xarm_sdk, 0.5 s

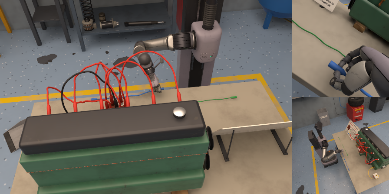R 329 -324 37, 0 36 -93, 100 0 0, 3, tips 15 27 90, 15 48 92, 6 37 55, -8 36 49. Base. Camera 1390 -472 1102, -69 4 -72, 10 99 -4
arm.set_servo_cartesian([328.9, -324.4, 36.6, -179.8, -21.2, 90.0])
arm.set_gripper_position(29)
arm.move_thumb(14.6, 26.9, 90.0)
arm.move_index(15.4, 47.5, 91.6)
arm.move_middle(5.5, 37.0, 55.3)
arm.move_ring(-8.2, 35.6, 48.9)
base.move(0.0, 0.0, 0.0)

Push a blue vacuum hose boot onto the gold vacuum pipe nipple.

arm.set_servo_cartesian([353.3, -346.2, 151.6, -178.1, -7.8, 82.2])
arm.set_gripper_position(0)
arm.move_thumb(15.4, 33.6, 87.1)
arm.move_index(16.6, 40.8, 88.7)
arm.move_middle(5.5, 38.0, 52.8)
arm.move_ring(-8.2, 35.8, 46.5)
base.move(0.1, 0.2, 0.0)
